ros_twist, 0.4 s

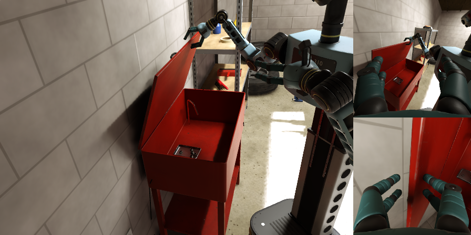R 291 -702 1276, 70 -44 -57, -48 31 -82, 44, tips 19 -31 131, 19 29 131, -19 31 131, -19 -31 131. L 378 124 1414, -21 -98 -7, -98 20 9, 112, tips 19 66 131, 19 -66 131, -19 -66 131, -19 66 131. Camera 899 686 1707, -28 -80 -52, -92 38 -9

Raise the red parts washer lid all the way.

right_twist: {linear: {x: 0.137, y: -0.123, z: 0.052}, angular: {x: -0.01, y: 0.01, z: -0.27}}
right_gripper: {position: 0.039}
right_thumb: {thumb_x: 0.000, thumb_y: 0.000, thumb_z: 0.000}
right_index: {index_x: 0.000, index_y: 0.003, index_z: 0.002}
right_middle: {middle_x: 0.000, middle_y: 0.000, middle_z: 0.000}
right_ring: {ring_x: 0.000, ring_y: 0.000, ring_z: 0.000}
left_twist: {linear: {x: 0.001, y: -0.001, z: 0.000}, angular: {x: 0.00, y: 0.00, z: 0.00}}
left_gripper: {position: 0.112}
left_thumb: {thumb_x: 0.000, thumb_y: 0.000, thumb_z: 0.000}
left_index: {index_x: 0.000, index_y: 0.000, index_z: 0.000}
left_middle: {middle_x: 0.000, middle_y: 0.000, middle_z: 0.000}
left_ring: {ring_x: 0.000, ring_y: 0.000, ring_z: 0.000}
